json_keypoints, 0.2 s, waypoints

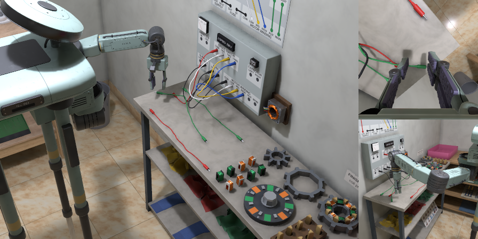R 648 212 85, 0 -2 -100, -68 73 -1, 39. Base. Camera -186 -1264 1223, 42 66 -62, 85 -53 1
{"arm": {"points": [647.4, 214.2, 205.3, 668.0, 190.5, 85.8, 627.5, 234.1, 84.9]}, "base": [0.0, 0.0, 0.000]}

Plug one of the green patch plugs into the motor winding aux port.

{"arm": {"points": [579.9, 146.0, 194.7, 594.2, 112.0, 76.8, 588.3, 171.1, 74.0]}, "base": [-0.6, 0.0, 0.000]}
